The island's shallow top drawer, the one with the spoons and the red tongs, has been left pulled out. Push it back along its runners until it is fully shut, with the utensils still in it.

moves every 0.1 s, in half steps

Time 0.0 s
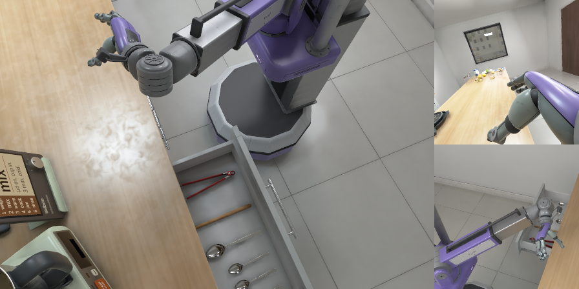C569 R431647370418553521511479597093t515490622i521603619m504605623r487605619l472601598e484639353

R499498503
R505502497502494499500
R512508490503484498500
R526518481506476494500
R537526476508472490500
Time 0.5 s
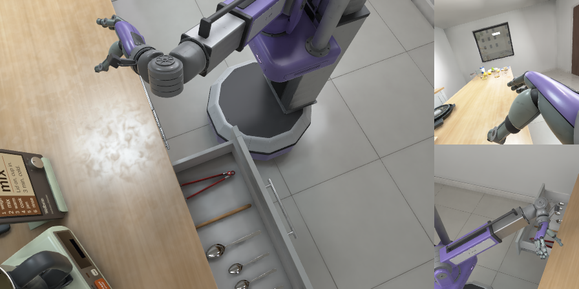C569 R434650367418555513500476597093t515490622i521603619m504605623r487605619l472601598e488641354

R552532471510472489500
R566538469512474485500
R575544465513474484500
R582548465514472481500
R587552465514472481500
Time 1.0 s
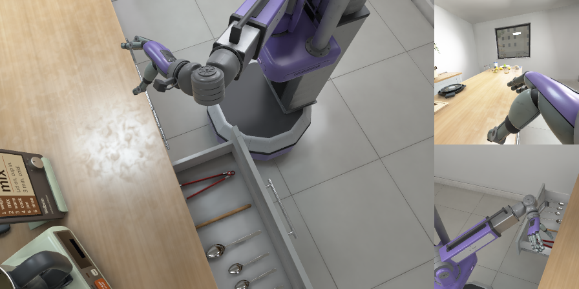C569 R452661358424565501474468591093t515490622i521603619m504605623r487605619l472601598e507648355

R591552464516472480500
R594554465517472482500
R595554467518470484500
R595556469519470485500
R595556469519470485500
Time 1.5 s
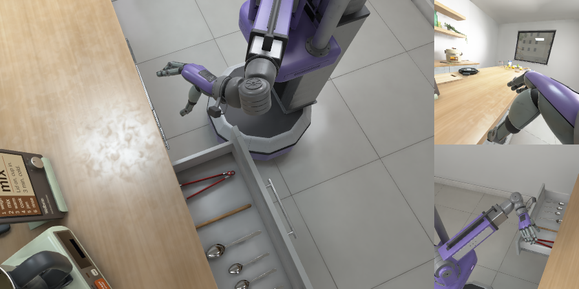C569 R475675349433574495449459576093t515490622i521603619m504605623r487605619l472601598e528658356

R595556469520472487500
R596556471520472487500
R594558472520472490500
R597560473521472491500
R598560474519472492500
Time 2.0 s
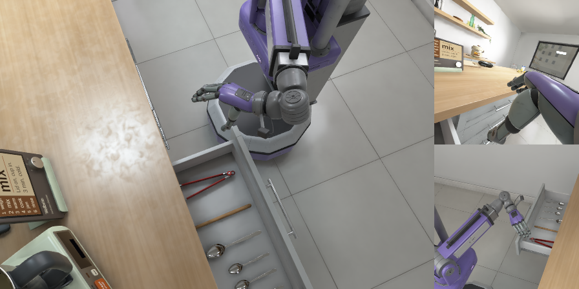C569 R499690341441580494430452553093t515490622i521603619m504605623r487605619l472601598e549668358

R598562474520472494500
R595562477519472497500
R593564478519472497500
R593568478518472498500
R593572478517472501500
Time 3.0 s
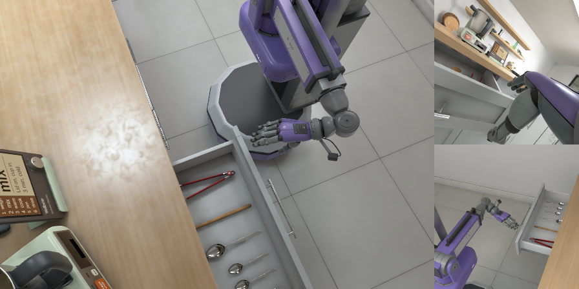C569 R543726329443581490418442500093t515490622i521603619m504605623r487605619l472602598e585698362

R548586476511472498500
R536584474511474495500
R522578476508476495500
R512566478507480493500
R504554481505484492500
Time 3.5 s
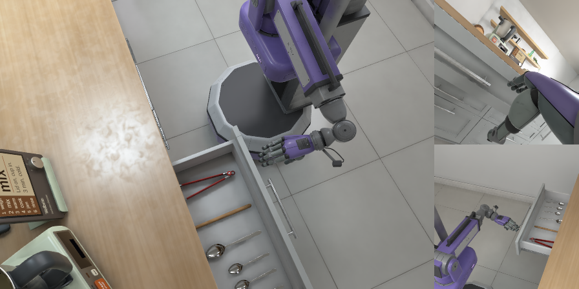C569 R551745323447584485419445479093t515490622i521603619m504605623r487605619l472602598e590713363

R500536486503490493500
R498516494
hold
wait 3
R497498502
hold
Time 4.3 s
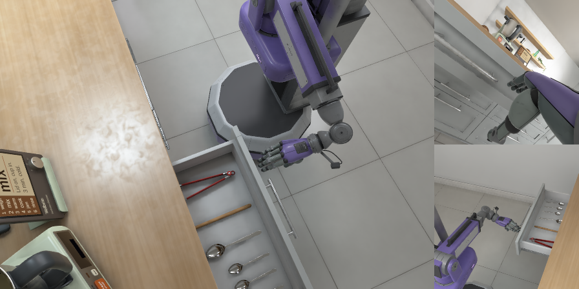C569 R551749322450585485418447476093t515490622i521603619m504605623r487605619l472602598e589715363

hold
hold
R489498498
R480498494
R464498488501500502500
R453498483
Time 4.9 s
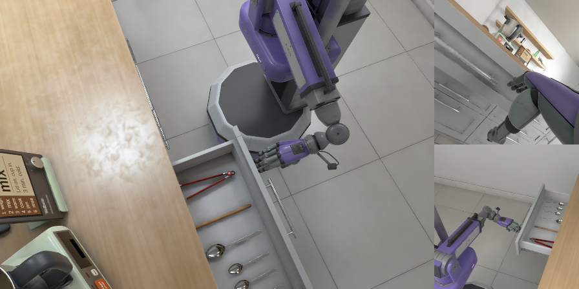C569 R547749320449585485419447476093t515490622i521603619m504605623r487605619l472602598e586715362

R438500478
R425500473498500501500
R408502465498500501500m501505499
R397502460i500503499m500506499
R389502458499500503500
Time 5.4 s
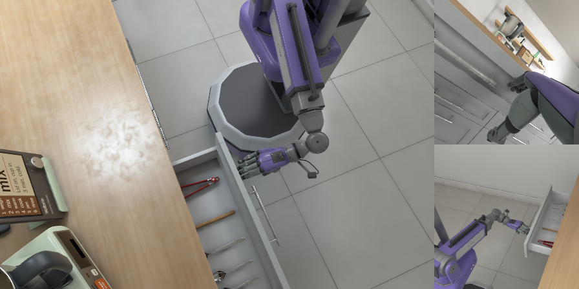C569 R531749314448584485419446476093t515490622i521601620m504601623r487605620l472602598e572716355

R386500457i501504499m501507499
R386500457
R386500457497500502500m501507499
R392500458498500504500i501503499m501508498
R397500462
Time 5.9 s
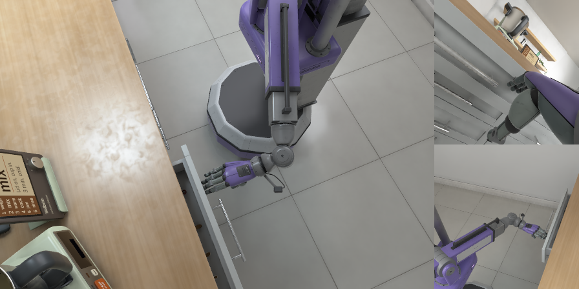C569 R502749302447583484420444477093t515490622i522604619m504603623r487605619l472602598e550718345

R409500466499498503500
R421498470498498504500i500501500m500508498
R436498475i499500500
R447498482i499499500
R464498488
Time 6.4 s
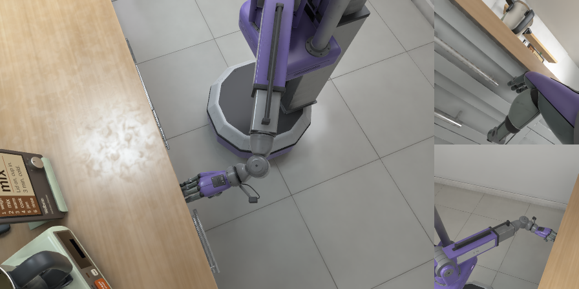C569 R485749296445582484421443476093t515490622i522605618m504605623r487605619l472602598e535719338

R476498492
R488500496m500500501
R492502498500500500500m501502500
hold
hold
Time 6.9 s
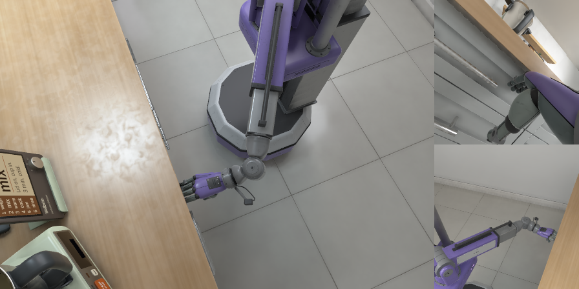C569 R481749294444581483422441477093t515490622i521604619m504603623r487605619l472602598e533719337

Rm501506499
R502502503m501507499
R513502508i500500501
R530500514m501507499
R549496520501500497500m500503499
R565494527501500497500m500497500
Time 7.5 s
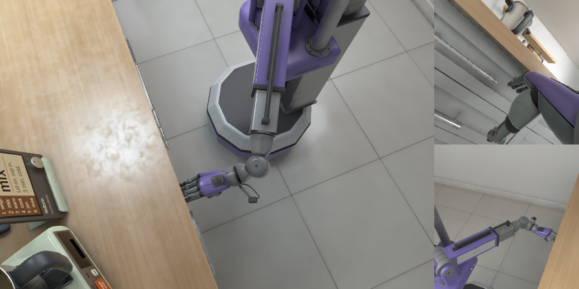C569 R486749296445582483422442477093t515490622i521604619m505610622r487605619l472602598e537719339

R573490531501500497500
R576488532501500497500m499496501
R569488529501500497500
R556488523501500497500
R540490517
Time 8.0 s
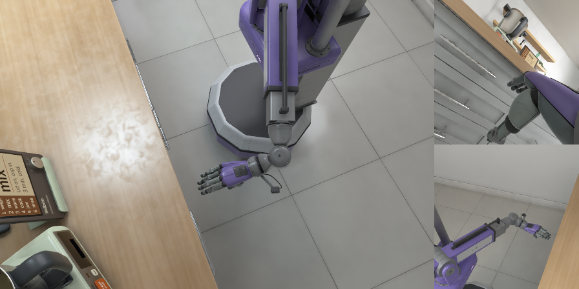C569 R503747303446583483421444477093t515490622i521603619m504605623r487605619l472602598e551716346

R524492511
hold
hold
hold
hold
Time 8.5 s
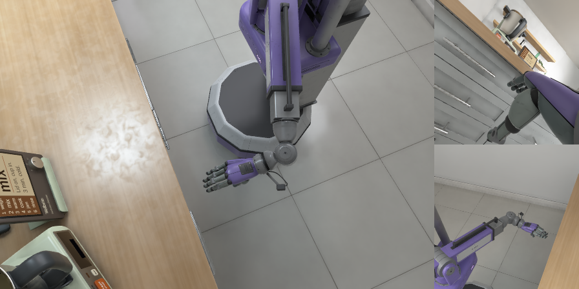C569 R506746304446583484421444476093t515490622i521603619m504605623r487605619l472602598e554715347

hold
hold
hold
hold
hold
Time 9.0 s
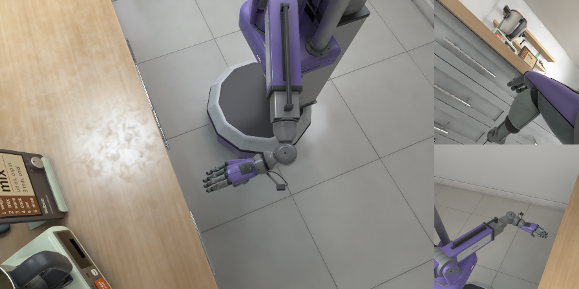C569 R506746304446583484421444476093t515490622i521603619m504605623r487605619l472602598e554715347

hold
hold
hold
hold
hold
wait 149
done
